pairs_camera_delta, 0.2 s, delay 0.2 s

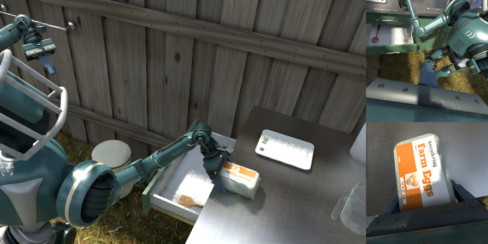R 163 209 1121, 47 81 35, -42 56 -71, 103. L -506 -194 1179, 50 87 0, -71 40 -57, 0. Camera 1169, 5 -78 -63

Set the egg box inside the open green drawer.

R: position x=-3 y=-6 z=-4 rotation rx=+0.0 ry=+0.0 rz=-0.1 grip=-15 | L: grip=+1
